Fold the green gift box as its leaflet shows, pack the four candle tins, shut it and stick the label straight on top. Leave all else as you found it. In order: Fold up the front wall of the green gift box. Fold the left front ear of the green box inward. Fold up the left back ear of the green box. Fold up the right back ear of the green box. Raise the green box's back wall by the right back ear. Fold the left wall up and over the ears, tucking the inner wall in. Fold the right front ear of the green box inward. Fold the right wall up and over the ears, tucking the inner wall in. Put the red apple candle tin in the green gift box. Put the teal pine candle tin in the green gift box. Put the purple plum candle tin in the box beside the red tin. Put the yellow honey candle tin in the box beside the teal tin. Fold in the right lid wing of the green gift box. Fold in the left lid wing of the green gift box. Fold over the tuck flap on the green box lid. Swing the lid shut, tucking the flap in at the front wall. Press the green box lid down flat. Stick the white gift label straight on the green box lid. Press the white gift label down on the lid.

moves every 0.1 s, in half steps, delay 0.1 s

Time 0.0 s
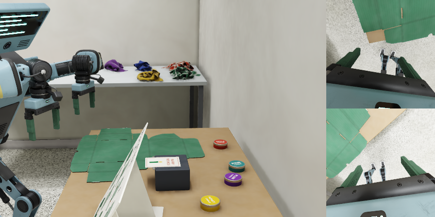C516 R399606541500600500460500408110e333563501 L411618648500600500462500408110e409574725

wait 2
R500502500 L500502500
Re500496500 Le498496501
Re500492500 Le498490501
Re497486500 Le497484502
R500504500e497484500 Le497484502
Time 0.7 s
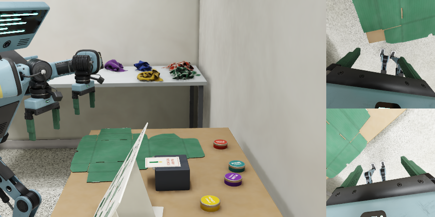C516 R399606541500600500460500408110e333562501 L411618648500600500462500408110e408573725

Re497482500 Le497482502
Re497480500 Le497480502
Re497480500 Le496478501
R500500500e497478500 L500500500e496476501
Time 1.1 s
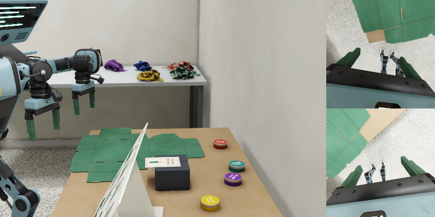C516 R399606541500600500460500408110e333558501 L411618648500600500462500408110e408569726

R500500500e498482501 Le497478500
R500500500e498486501 L499500498e497484500
Re497492500 L500498500e498494501
L502496499e498492501
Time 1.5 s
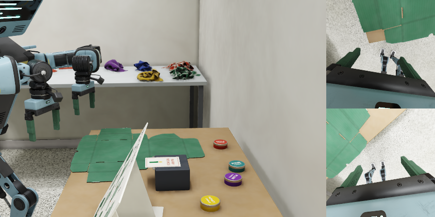C516 R399606541500600500460500408110e332554501 L411619649500600500462500408110e407565726

Re500502500 Le500500500
hold
hold
R500494500
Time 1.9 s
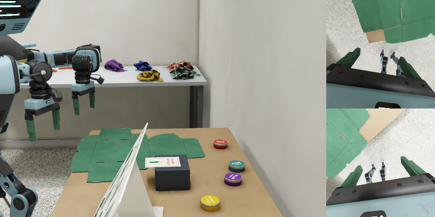C516 R399607541500600500460500408110e332554501 L411619648500600500462500408110e407564726

B500500501
B504496508
B512489521
B521482535
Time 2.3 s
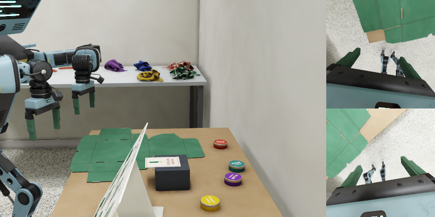C516 R400606542500600500461500408110e334554501 L411618649500600500463500407110e407564726

B529477547
B534473556
B537470562
B538470563
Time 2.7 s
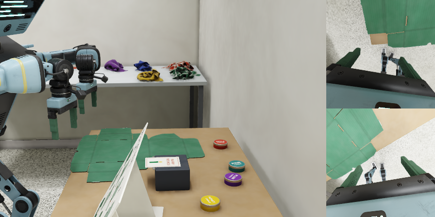C516 R416606543500600500471500404110e358554495 L414618651500600500473500404110e400564727

B537471561
B533474555
B527478546
B519484533
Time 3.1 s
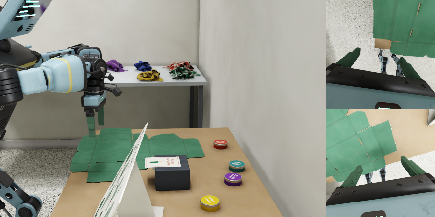C516 R444606550500600500492500400110e393554492 L421618656500600500494500400110e392564728

B510491518
hold
hold
hold
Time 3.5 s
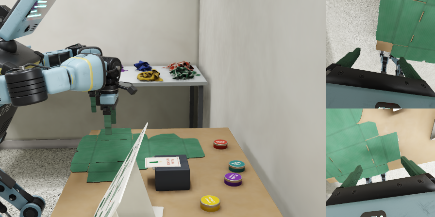C516 R453606554500600500498500400110e406554492 L422618658500600500500500400110e389564728

hold
hold
hold
hold
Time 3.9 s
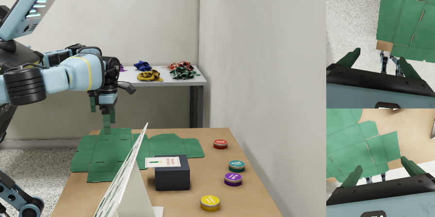C516 R452606554500600500498500400110e405554492 L422618658500600500500500400110e389564728

R506524531500486500495 L494506487502514496491
R513548558500472500490 L492514471504530492482
R516560572500466500500 L490518465504534492500
R518558570500466500494 L490516465505534493491
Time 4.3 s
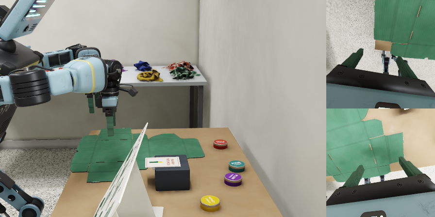C516 R453611560500600500509500400100e409556497 L421620655503600501489502401092e391565726

R515556570500466500500e530526563 L488514466507534492500
R516556569500468500495e525524564 L488516466505534491490
R516556569502468499500 L488516466504534492500
R515558570502466499495 L490516465504534492491
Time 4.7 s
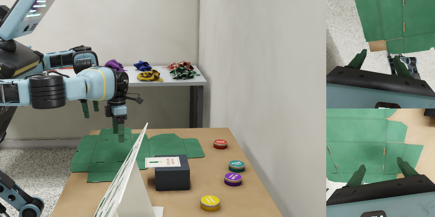C516 R457623576500600500533500406089e415562511 L418623647510599504464507407073e397566720

R516556569500466500500 L490514465504534492500
R515552564500470500500 L490516465504534492491e525500470
R508532539502482499500 L490516465504536492500
R502510512 L489514463505534491491
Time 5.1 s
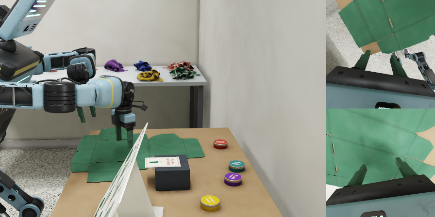C516 R460636591499600500555500417084e419570526 L416627639517599504442513420055e402567714

L487514462505534491500
R500500500500500500500 L489514463504534492491
L490516465504534492500
L490516465504534492491
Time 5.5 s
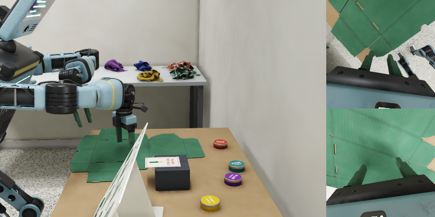C516 R460637592500600500558500418084e419571527 L414630631524597502424520438037e408568707

L489514463504534492500
L489514463505534493490
L489516463507534492500e520500458
L489516463505534491492e519498459
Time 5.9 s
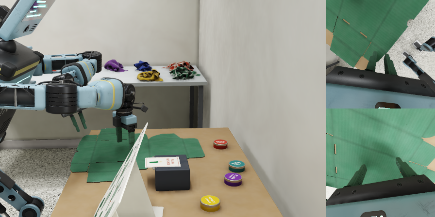C516 R460637592500600500558500418084e419571527 L411633623530595498412527460018e412570698

L489514463504534492500
L489514463504534492490
L489514463504534492500
L488514466504532492500
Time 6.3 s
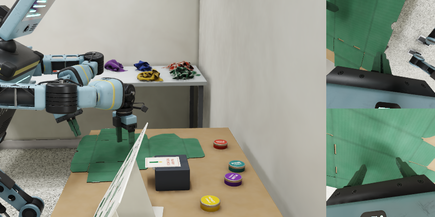C516 R460637592500600500558500418084e419571528 L409636615535593493407534485000e416570690

L493508478503520495500
hold
hold
L501500502
